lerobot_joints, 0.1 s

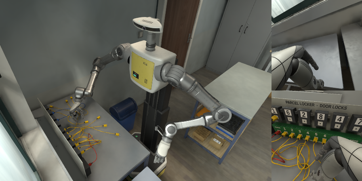R joints 6 57 -43 108 37 -34 62, 514 -297 87, -8 49 -87, 99 -6 -13, 17, tips 15 27 134, 16 74 135, 7 47 80, -11 44 71. L joints -34 53 -30 132 -18 -57 92, 301 369 117, 9 -15 -98, -86 -50 0, 18, tips 15 -27 135, 16 -75 136, 7 -47 80, -11 -43 72. Torso joints 916. Base. Camera 845 701 1146, -55 -57 -61, -74 67 4
{"right_j1.pos": 6.4, "right_j2.pos": 56.7, "right_j3.pos": -42.7, "right_j4.pos": 107.8, "right_j5.pos": 36.8, "right_j6.pos": -33.9, "right_j7.pos": 62.5, "right_grip.pos": 17, "right_thumb_x.pos": 14.7, "right_thumb_y.pos": 27.0, "right_thumb_z.pos": 133.8, "right_index_x.pos": 16.1, "right_index_y.pos": 74.2, "right_index_z.pos": 135.2, "right_middle_x.pos": 6.9, "right_middle_y.pos": 47.0, "right_middle_z.pos": 80.0, "right_ring_x.pos": -10.8, "right_ring_y.pos": 43.6, "right_ring_z.pos": 71.0, "left_j1.pos": -34.3, "left_j2.pos": 53.1, "left_j3.pos": -29.8, "left_j4.pos": 131.8, "left_j5.pos": -17.8, "left_j6.pos": -57.2, "left_j7.pos": 92.2, "left_grip.pos": 17, "left_thumb_x.pos": 14.6, "left_thumb_y.pos": -26.7, "left_thumb_z.pos": 134.7, "left_index_x.pos": 16.4, "left_index_y.pos": -74.5, "left_index_z.pos": 135.5, "left_middle_x.pos": 6.6, "left_middle_y.pos": -47.2, "left_middle_z.pos": 80.3, "left_ring_x.pos": -10.7, "left_ring_y.pos": -43.4, "left_ring_z.pos": 71.5, "t1.pos": 915.9, "forward.pos": 0.0, "left.pos": 0.0, "turn_left.pos": 0.0}

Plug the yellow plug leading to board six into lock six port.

{"right_j1.pos": 12.4, "right_j2.pos": 62.8, "right_j3.pos": -51.4, "right_j4.pos": 107.8, "right_j5.pos": 48.6, "right_j6.pos": -27.3, "right_j7.pos": 51.4, "right_grip.pos": 17, "right_thumb_x.pos": 14.9, "right_thumb_y.pos": 27.2, "right_thumb_z.pos": 133.9, "right_index_x.pos": 16.4, "right_index_y.pos": 73.5, "right_index_z.pos": 135.0, "right_middle_x.pos": 6.8, "right_middle_y.pos": 47.4, "right_middle_z.pos": 80.1, "right_ring_x.pos": -10.8, "right_ring_y.pos": 43.6, "right_ring_z.pos": 71.1, "left_j1.pos": -34.3, "left_j2.pos": 53.1, "left_j3.pos": -29.8, "left_j4.pos": 131.8, "left_j5.pos": -17.8, "left_j6.pos": -57.2, "left_j7.pos": 92.2, "left_grip.pos": 17, "left_thumb_x.pos": 15.0, "left_thumb_y.pos": -26.7, "left_thumb_z.pos": 134.7, "left_index_x.pos": 16.2, "left_index_y.pos": -74.2, "left_index_z.pos": 135.5, "left_middle_x.pos": 6.5, "left_middle_y.pos": -47.4, "left_middle_z.pos": 80.6, "left_ring_x.pos": -10.6, "left_ring_y.pos": -43.4, "left_ring_z.pos": 71.6, "t1.pos": 916.0, "forward.pos": 0.0, "left.pos": 0.0, "turn_left.pos": 0.0}
